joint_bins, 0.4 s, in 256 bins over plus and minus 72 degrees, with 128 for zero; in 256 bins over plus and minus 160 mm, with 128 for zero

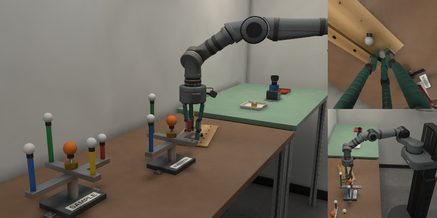R joints 64 -66 82 43 -17 65 -99, 628 -119 829, -1 0 -100, -99 11 1, 23. Torso joints 845. Base. Camera 327 1143 1253, 30 -92 -24, -95 -31 0

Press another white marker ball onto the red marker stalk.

129 127 127 129 128 128 128 0 128 128 128 128
